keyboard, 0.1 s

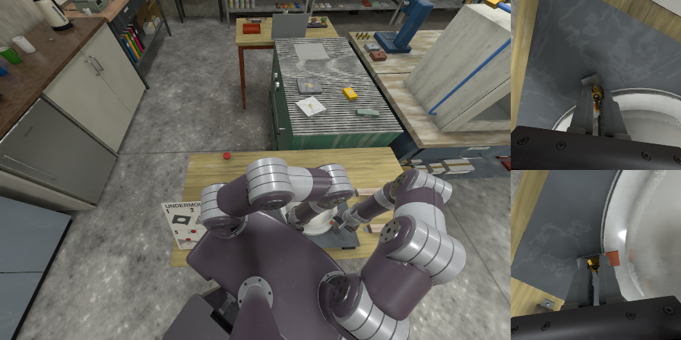R 411 879 184, 0 100 1, -72 0 69, 13. L 174 879 173, 0 100 0, -27 0 96, 13. Base. Head 34 60. Camera 955, 0 87 49, 100 0 0

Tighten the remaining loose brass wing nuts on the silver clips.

R> d1 e10 x13 L> e2 x13
